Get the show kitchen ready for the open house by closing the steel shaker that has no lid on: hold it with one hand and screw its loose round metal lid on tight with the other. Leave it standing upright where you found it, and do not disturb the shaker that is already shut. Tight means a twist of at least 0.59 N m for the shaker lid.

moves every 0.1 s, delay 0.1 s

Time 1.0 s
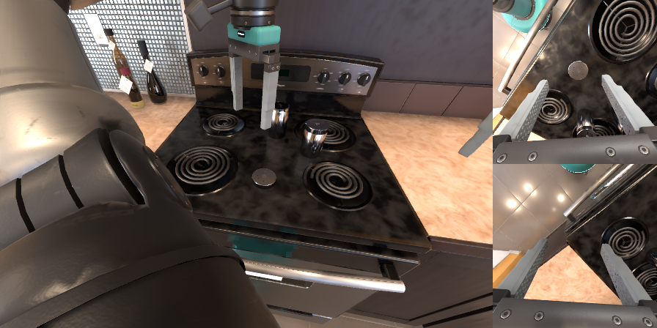C542 R579535288500600500441500581080e586488222 L503543333500600499441500581080e438494319

hold
L500501501
L499503505500497499500
L497507513500494498500e496515505
L496513520500490497500e496525509
L496519525500487497500e497532511
L497526528500485498500e500538513
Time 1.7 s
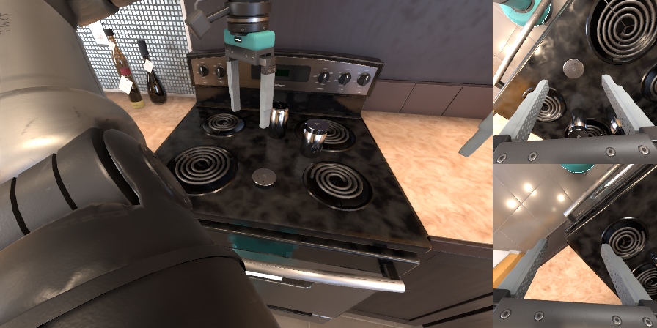C542 R579535288500600500441500581080e586488222 L502546338502600499435502576080e437500321

L500532528499484498500e504543514
L504535526499484499500e510543515
L510537523499485501500
L514537518500487502500e520541513
L516534512500490503500e521531510
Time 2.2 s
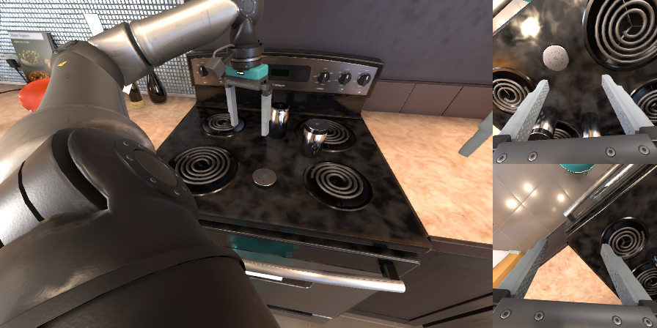C542 R579535288500600500441500581080e586488222 L504563352505600499416505554080e441523329

L516527509501492503500
L515519506501495502500
L511513503501497502500
L506506501501498501500
hold
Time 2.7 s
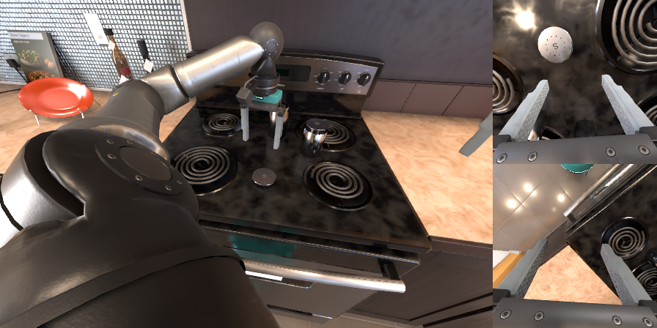C542 R579534288500600500441500581080e586487222 L512577357500600500409500542080e452537333

hold
hold
R495506503499507506500 L506492517502495499500e510496504
R490513506497514511500 L513485535505489498500e521494508
R490516508496517513500 L517482543507486498500e526492509
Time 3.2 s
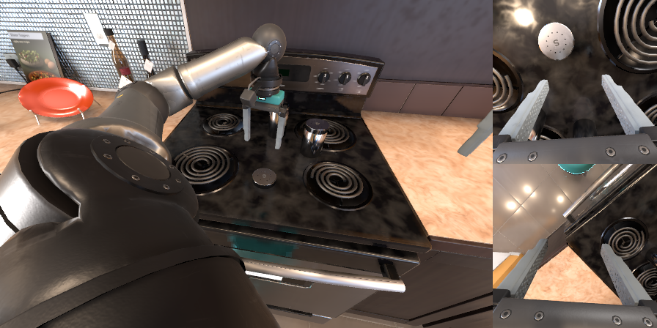C542 R578535288497600500445498583080e586488223 L513576360500600501408500539080e453536334

R489515508497517514500 L516482542507486499500e529493508
R489513507497517514500 L515481541507487498500e530492507
R489514507497518514500 L516482542507487498500e532489506
R489515509497518514500 L516484544507486498500
R489514509497517513500 L516486544508486498500
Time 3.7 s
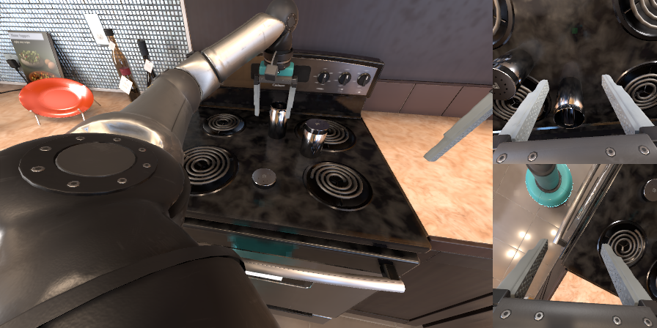C542 R572544292471596499475494597080e588496227 L521566382501599514401499515080e469532338

R490513508497516513500 L516492543507487499500
R490512508497515512500 L515497541507488500500
R494508505498510508500 L510499527505492500500
L504500511503496500500
R499499500
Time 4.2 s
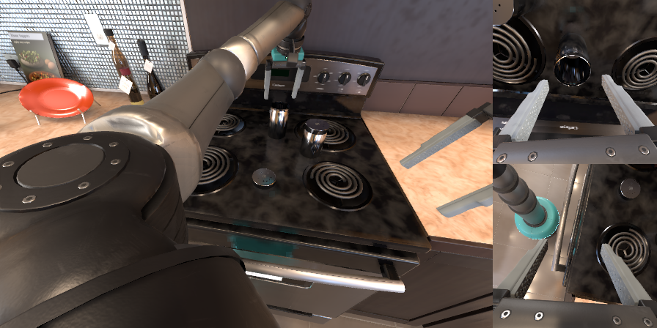C542 R567550296451587504504497600080e591504227 L529562403498597525400500493080e490524337

R500499500500500500500
hold
R500500500
L500505500
L501519499
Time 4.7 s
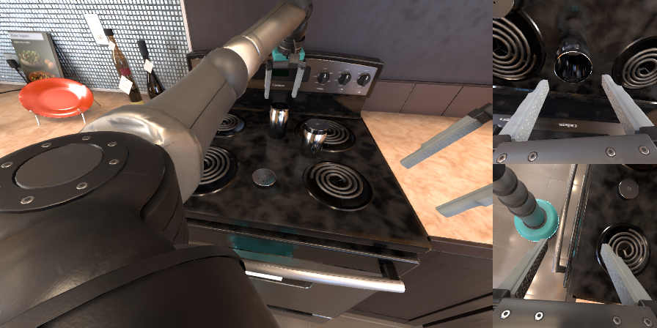C542 R567550296451587504505498600080e591504227 L529562404498597526400500492080e490524337

L502528499
L501527500
L501521500
L500516500
L500511500
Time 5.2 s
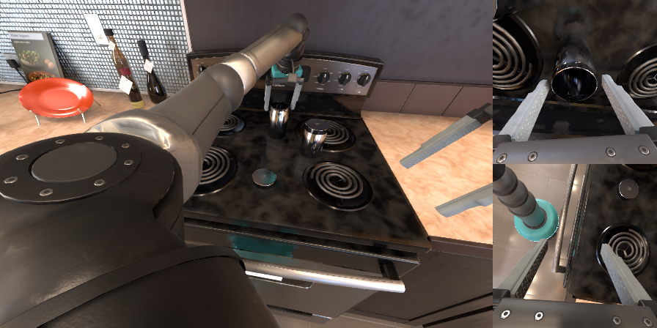C542 R567550296451587504505498600080e591504227 L530574403498597526400500492080e488532337

L500505500
hold
L500500500
L500500500500500500474
hold
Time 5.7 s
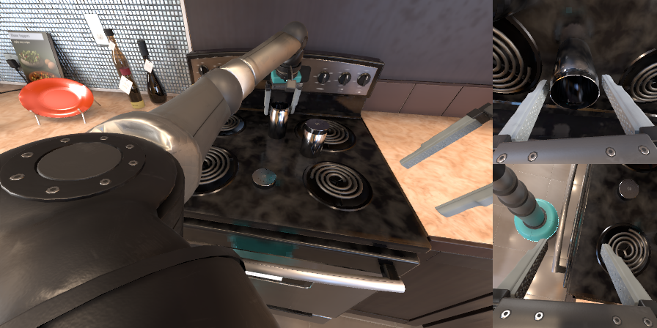C542 R567550296451587504505498600080e591504227 L530577403498597526400500492080e488532337

hold
hold
hold
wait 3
R496506504500507505500 L498487489
R492511508500513511500 L495477477
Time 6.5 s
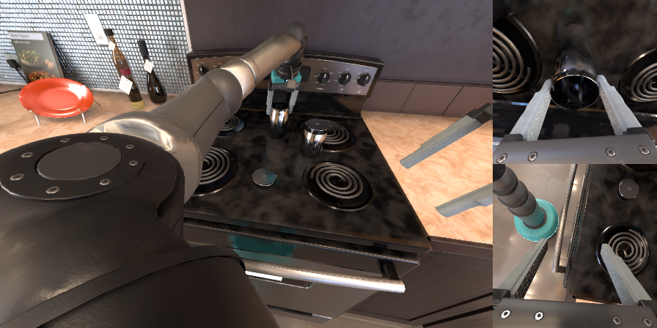C542 R567550296451587504505498600080e591504227 L530577403498597526400500492063e488532337

R491512508502515512500 L493481464
R492510509504514510500 L492493455
R492510509505514510500 L494499450e467504499
R493510509506514510500 L499499449499500501500
R494510509506514510500 L506499449
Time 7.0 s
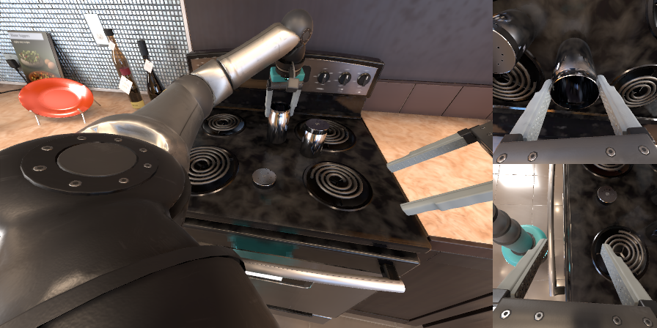C542 R563556301438575522530497595080e597512220 L527570384499596527400501492063e472535337

R494509510506513509500 L512499451e494495500
R493509510506513509500e506514482 L515499451e499489501
R494509509506514510500e505514484 L517498452e505487502
R495510509506514510500 L520498451e511486503
R495511509506513509500 L520498453e518487502
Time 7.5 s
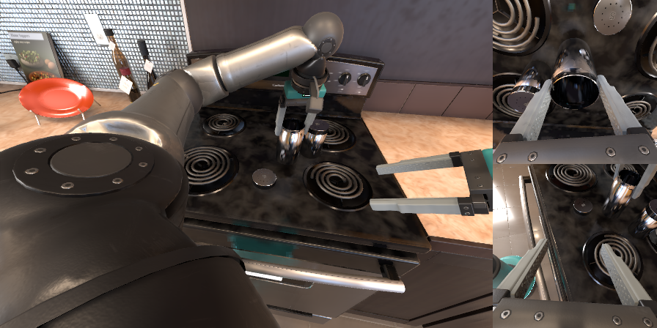C542 R559561306435560546554495584080e601520211 L533569357498596526400500492063e469532338

R494509509506513509500 L519497453e520485502
R495509509506514509500e502510493 L519498453e523482501
R495511508505514510500e501521489 L519498453e527481500
R496507509506513509500e500523490 L518497457e528480498
R498505505504508506500 L511498473e517486498
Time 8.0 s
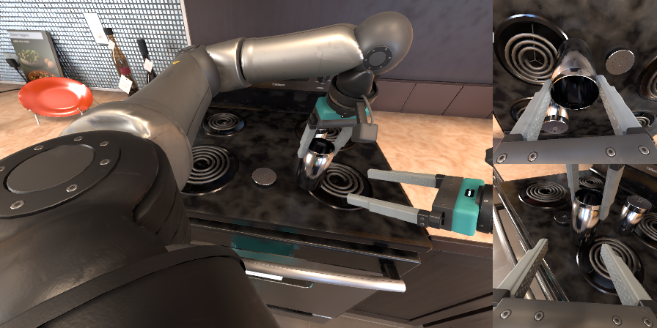C542 R556566311440543568574498567080e602529205 L543568332498596526400500492063e481522338

L503500491
hold
hold
R490509512506500504500
R480518526511500508500
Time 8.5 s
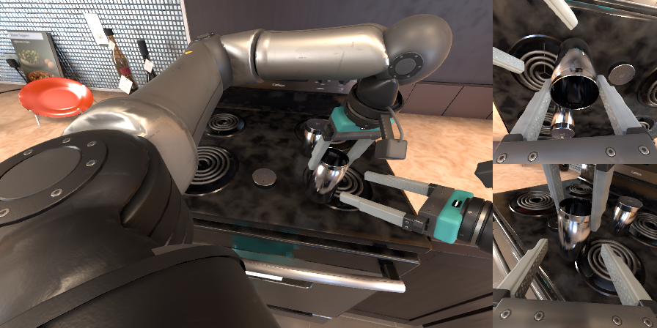C542 R555568312443537573579500562080e602533203 L546568325498597526400500492063e486519338

R476520530511500509500
R479515527509500507500
R482511522505500504500
R485508519 L500499500
R492504511
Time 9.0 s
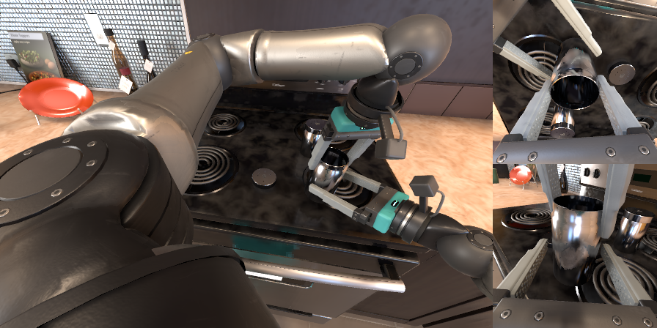C542 R544576327439518577578500562080e591557216 L546568325498597526400500492063e486519338

R497502503
hold
R500499500501500500474
hold
hold
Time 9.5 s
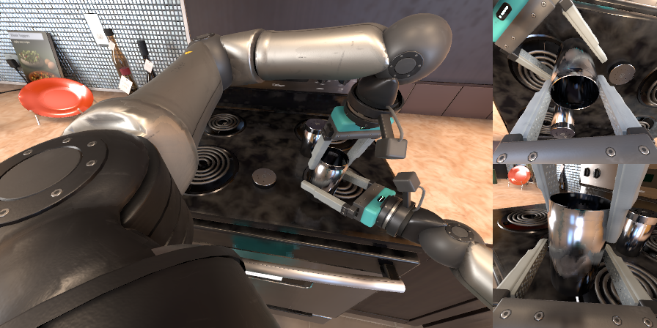C542 R543577329439517577579500562078e590558217 L546567325498597526400500492063e486519338

hold
hold
hold
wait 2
L500500500500500500517
hold
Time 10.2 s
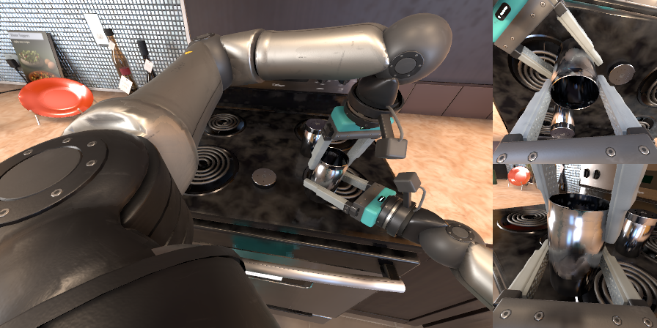C542 R543577329439517578579500562065e590558217 L546567325498597526400500492064e486519338

R500500500
hold
L499488502e499489499
L498467506500499500500e494473498
L492464517497495499500e484470497
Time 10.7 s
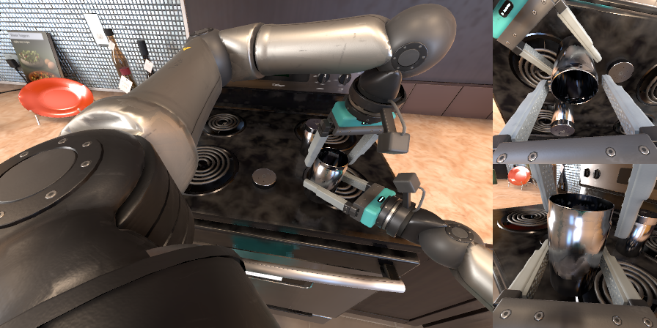C542 R543577329439517577579500562065e590558216 L546564326498597526400500492080e486518338

L484482532493489499500e473484499
L474506536491485498500e466503501
L466524525492484497500
L461534512493484497500
L460537506493485497500
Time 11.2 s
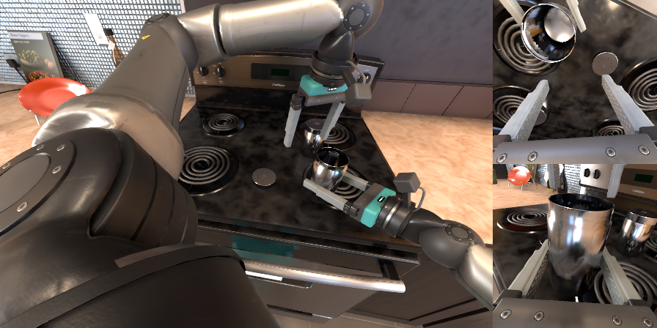C542 R543577329439517577579500562065e590558216 L533563339497599513405501469080e470513337

L460539505492485497500
L461538505492485497500
L469530504494489498500
L485514502498495499500
L497503500
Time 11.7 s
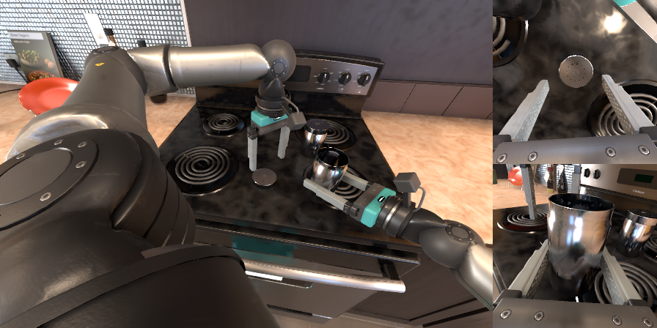C542 R543577329439517577579500562065e591558217 L514581342500600500415500447080e447523332

hold
hold
L499514503
L499528505
L499529504
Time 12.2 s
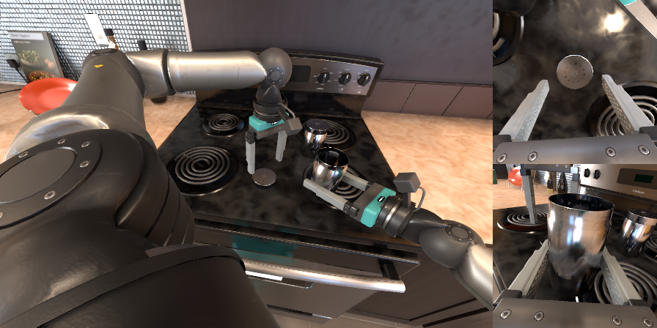C542 R543577329439517578579500562065e590558217 L513585342500600500415500447080e446523331

L500523502
L500518500
L500514500
L500507500
hold
